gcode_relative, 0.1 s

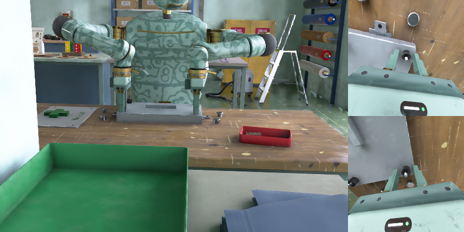R 506 -137 51, -1 0 -100, 100 0 -1, 38. L 505 140 52, 0 0 -100, 100 0 0, 37. Base. Camera 1954 113 377, -97 -4 -24, -4 100 2

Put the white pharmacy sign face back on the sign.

T1 G91 G1 X0.0 Y0.0 Z12.0
T2 G91 G1 X0.0 Y0.0 Z12.0 A0.0 B0.0 C2.0 S37.5
